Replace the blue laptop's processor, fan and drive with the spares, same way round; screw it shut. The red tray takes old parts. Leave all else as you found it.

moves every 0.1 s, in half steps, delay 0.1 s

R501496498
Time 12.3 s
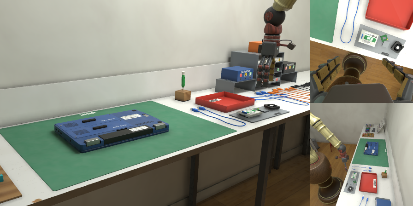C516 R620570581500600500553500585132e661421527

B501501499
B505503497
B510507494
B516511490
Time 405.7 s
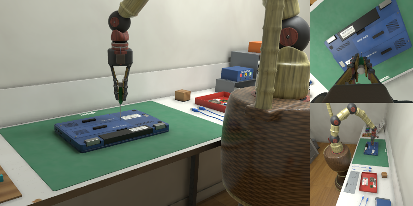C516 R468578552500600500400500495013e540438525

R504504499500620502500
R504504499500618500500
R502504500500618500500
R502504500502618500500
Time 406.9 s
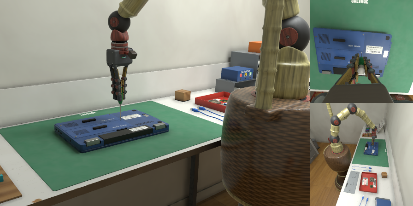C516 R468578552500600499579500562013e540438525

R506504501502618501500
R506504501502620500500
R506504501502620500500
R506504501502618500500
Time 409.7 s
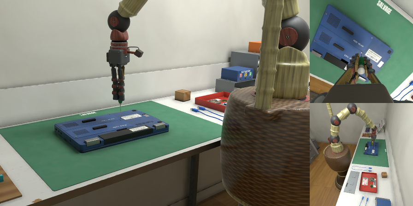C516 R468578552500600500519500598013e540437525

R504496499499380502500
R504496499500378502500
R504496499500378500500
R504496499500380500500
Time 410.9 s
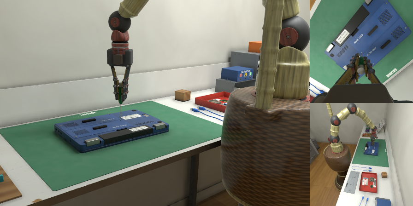C516 R468578552500600500401500512013e540438525

R501504498500620500500
R503504497500622502500
R504504499500624502500
R504504499500624502500
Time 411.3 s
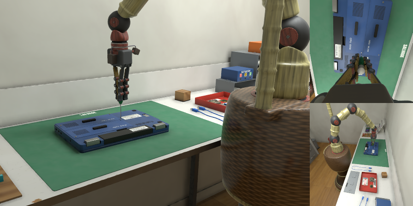C516 R468578552500600500436500577013e540438525

R502504500500624500500
R502504500500624500500
R504504499500622500500
R504504499500622502500
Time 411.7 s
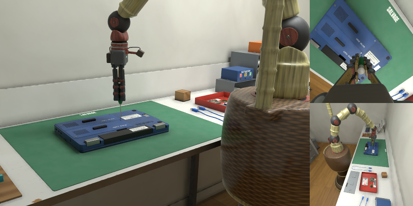C516 R468578552500600501518499598013e540438525

R504504499500624502500
R504504499500624502500
R504504501500624502500
R504504501500624502500
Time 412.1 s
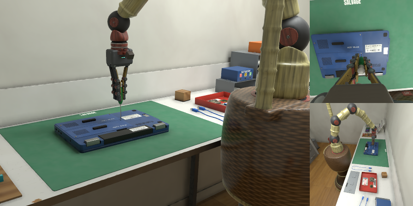C516 R468578552501600501586499550013e540438525

R504504501500624502500
R504504499500622502500
R504504499502622501500
R504504499502624501500
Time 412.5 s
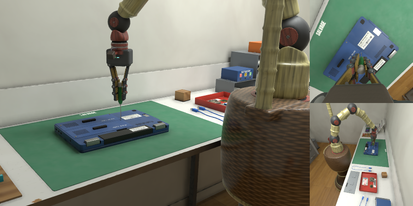C516 R468578552501600500594499467013e540438525

R504504499502624501500
R504504501500624502500
R504504501500624502500
R504504499502616501500
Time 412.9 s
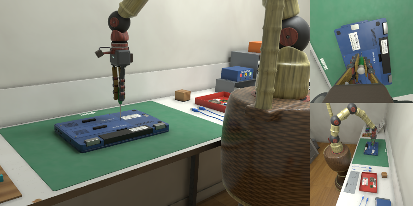C516 R468578552501600500536499407013e540438525

R504498499502576500500
R502492500502524500500
R502492501500460500500
R502492501500410502500
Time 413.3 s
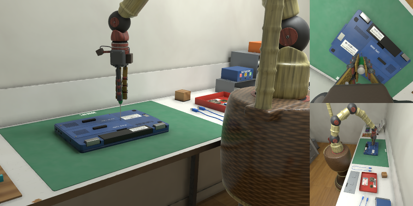C516 R468578552501600500483500401013e540438525

R504494499500384502500
R502496500500380500500
R502496500500380500500
R500498500498380500500
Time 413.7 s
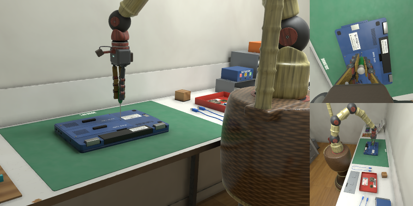C516 R468578552500600501554500416013e541437525

R502496500498378500500
R502496500500378500500
R502496500500380500500
R501496498500380500500
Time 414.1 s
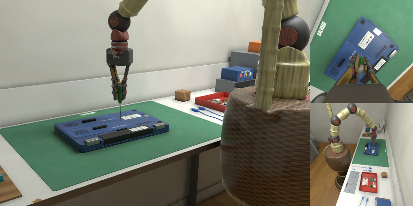C516 R468578552500600500599500487013e540437525

R501496498500378500500
R504496499500378500500
R504498499498380500500
R504498499498380500500
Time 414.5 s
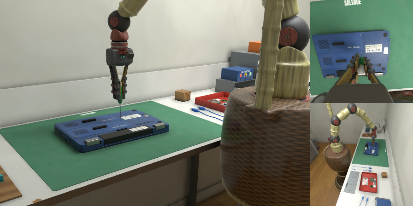C516 R468578552500600500574500567013e540437525

R504496499500380500500
R504496499500380500500
R503496497500378500500
R504498499500378500500
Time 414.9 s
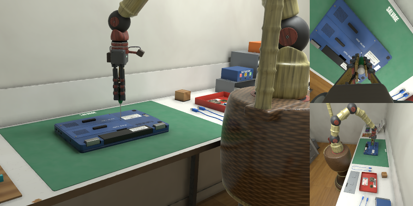C516 R468578552500600500497500600013e540437525

R504496499500380500500
R504496499498380500500
R504496499498380500500
R504498501500386500500
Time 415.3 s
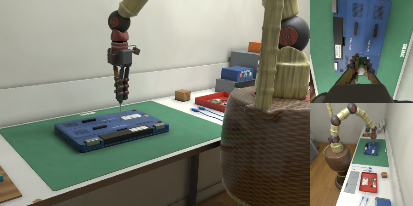C516 R468578552500600500422500562013e540437525

R504502499500426502500
R504506499
R504504499500496500500
R504504499
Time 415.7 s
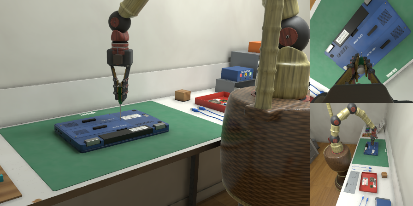C516 R468578552500600500401500513013e540437525

hold
hold
R504504499500550500500
R504504499500598500500
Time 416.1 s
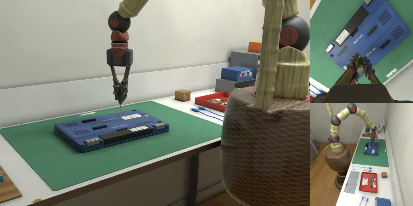C516 R468578552500600500401500512013e540438525

R504506499500620500500
R504506499500622500500
R504506499500624500500
R504506499500624500500
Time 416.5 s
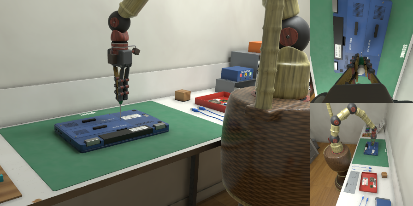C516 R468578552500600500436500577013e540438525

R504506499500624502500
R504506499500624502500
R502506500500624500500
R502506500500624500500
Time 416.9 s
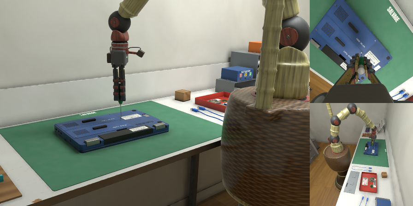C516 R468578552500600500518500598013e540438525

R504506499502624500500
R504506499502624501500
R504506501500622502500
R504506501500622502500
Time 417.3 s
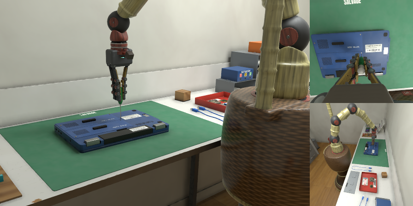C516 R468579552501600500587499550013e539438525

R504506501500624502500
R506504499502624501500
R506506499502624501500
R506506499502624500500
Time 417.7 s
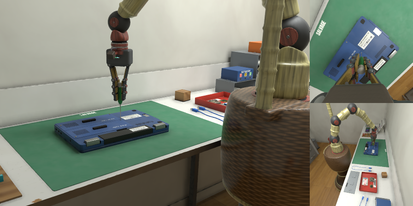C516 R468579552500600500594500467013e540438525

R504506501500624500500
R506506501500624500500
R506506499502624500500
R506504499502616500500
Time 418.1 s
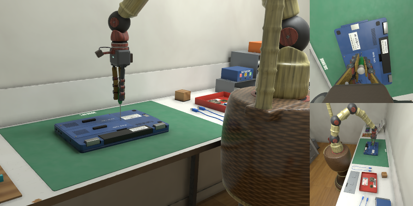C516 R468579552500600499535499406013e540438526

R504498499502576500500
R504494499500524500500
R502492500500458500500
R502492501500410502500
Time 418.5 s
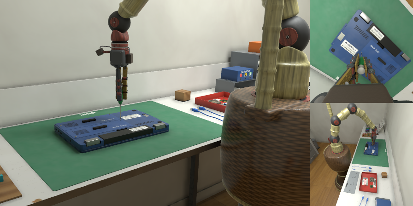C516 R468579552501600500483500401013e540438525

R502494501500386502500
R504496499500380500500
R502496500500378500500
R502496500498378500500
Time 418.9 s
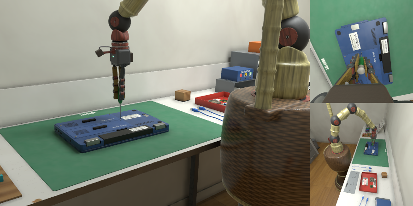C516 R468578552500600500554500416013e540437525

R502496500498380500500
R502498500500380500500
R502496500500380500500
R501496498500380500500
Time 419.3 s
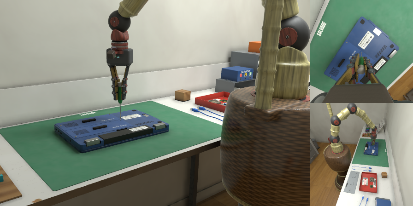C516 R468578552500600500597500476013e540437525

R501496498500380500500
R503498497500378500500
R504498499498378500500
R504496499498380500500
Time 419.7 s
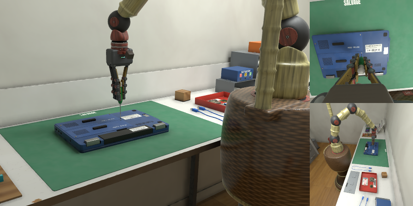C516 R468578552500600500574500567013e540437525

R502496500500380500500
R502496500500378500500
R504496499500378500500
R504496499500380500500
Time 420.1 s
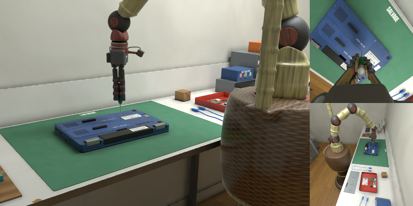C516 R468578552500600500497500600013e540437525

R504496499500380500500
R504496499498380500500
R504496499498380500500
R504498501498386500500
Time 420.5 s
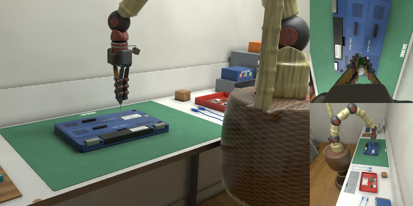C516 R468578552500600500422500562013e540437525

R506508499500426500500
R508516498
R507516496500496502500
R508516498
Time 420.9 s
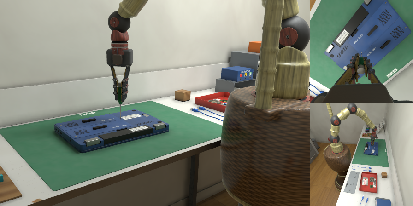C516 R468579552500600500401500513013e540438525

hold
Re493522504
hold
hold
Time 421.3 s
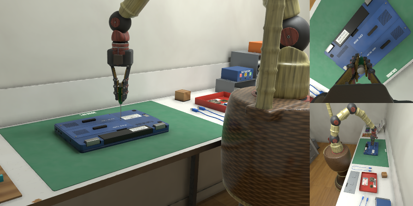C516 R468579552500600500401500513013e540438525

R507516496500546500500
R505518497500590500500
R505518497500610500500
R505518497500612500500
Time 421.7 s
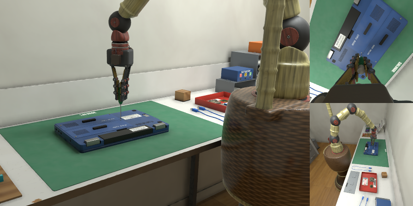C516 R468579552500600500409500541013e540438525

R506518499500614500500
R506518499500614500500
R508518498500612502500
R508516498500612502500
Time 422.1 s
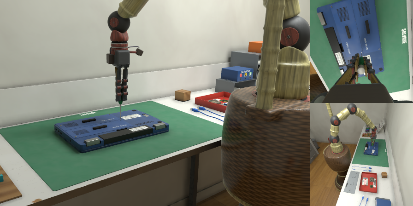C516 R468579552501600500465500594013e539439525

R506516499500614502500
R506516499500610500500
R506516499500584500500
R508516498500556502500
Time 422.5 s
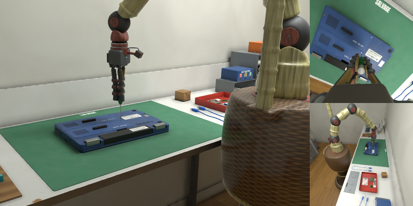C516 R468579552500600500542500591013e539439525

R508516498500542502500
R508516498500540502500
R506516499500540500500
R506516499500544500500
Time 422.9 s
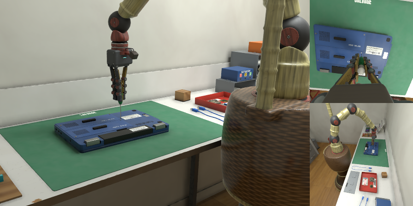C516 R468579552500600500570500572013e540438525

R508516498500568500500
R508516498502594501500
R508516498502610501500
R508516498500614500500
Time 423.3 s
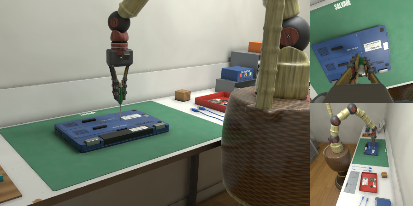C516 R468579552500600500594500533013e540438525

R508516500500614500500
R508516500500612500500
R510516498502612500500
R510516498502614500500
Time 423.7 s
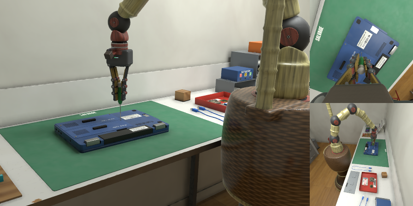C516 R468579552500600500590499456013e540438525

R510516498502614500500
R510516498502610500500
R508516498502584500500
R508516498500556500500
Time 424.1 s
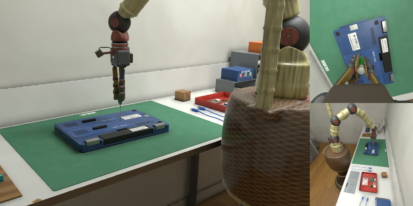C516 R468579552500600500532500405013e540438525

R508516498500542500500
R508516498500540500500
R507516496502540500500
R507516496502536500500
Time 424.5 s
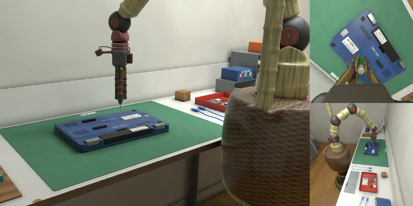C516 R468579552500600500498500400013e540438525

R508516498500524500500
hold
hold
hold
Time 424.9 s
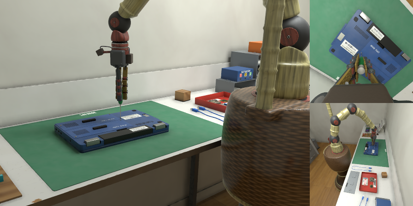C516 R468579552500600500482500402013e540438525

R506504499
R504494499500494500500
R502492500500456500500
R502492500500416502500
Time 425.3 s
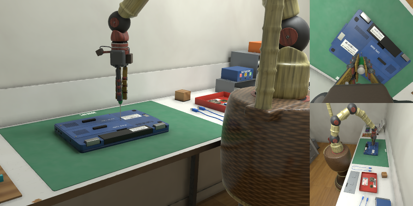C516 R468579552501600500487500401013e540438525

R504494499500392502500
R504496499500388500500
R502496500500386500500
R500496500498386500500
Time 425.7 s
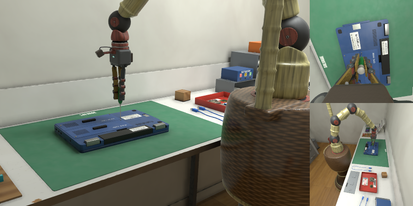C516 R468578552500600500558500419013e541438525

R502498500498386500500
R504500499500394500500
R506508499500432500500
R508516498500474500500
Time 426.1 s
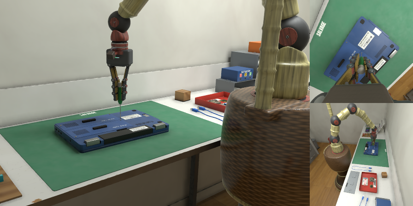C516 R468579552500600500598500482013e540438525

R508516498
hold
hold
R506516499500546498500
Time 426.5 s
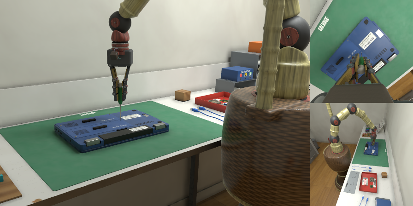C516 R468579552499600500599501487013e540438525

R508516498500592500500
R508518498500614500500
R508518498500610500500
R508518498500586500500
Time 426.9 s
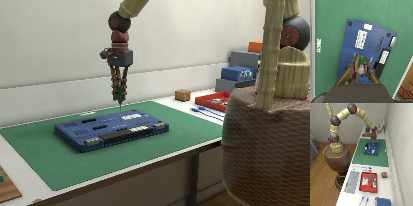C516 R468579552500600500575500433013e540438525

R507518496500560500500
R502496500500482500500
hold
hold
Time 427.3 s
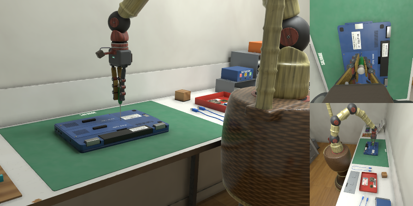C516 R468578552501600500564500423013e540438525

hold
hold
R504482499500498500500
R499466496500488500500
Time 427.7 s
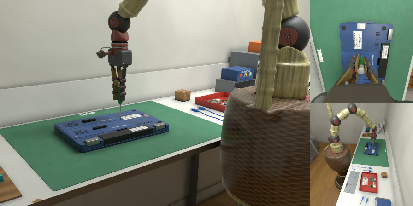C516 R468579552500600500564500423013e540438525

R490458484500456500500
R483462469500424500500
R479472462500400500500
R480482466498390500500
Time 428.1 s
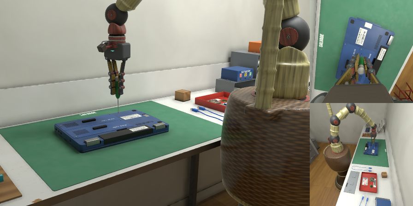C516 R466572549501600500584500446013e542435522

R482490467498388500500
R483492469498388500500
R482492467498386500500
R480492466498386500500
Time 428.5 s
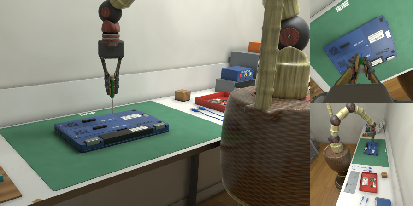C516 R461570541501600500595499532013e540435519

R480494466498386500500
R482496465498386500500
R482496467498386500500
R482494467499386502500
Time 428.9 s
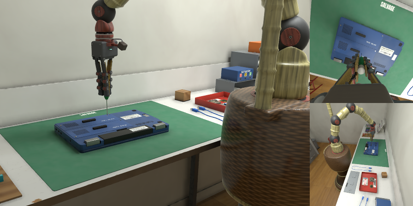C516 R456570534501600500541500591013e538436516

R480494468499388502500
R482496465500388502500
R482498465500386500500
R482498465500386500500
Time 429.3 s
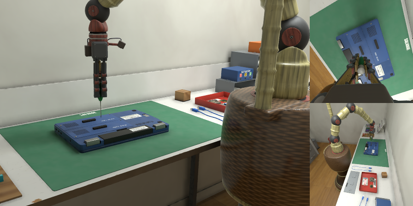C516 R452569527500600500462500593013e536437513

R480496468498386500500
R482496467498386500500
R484498467498386500500
R482498465499386502500
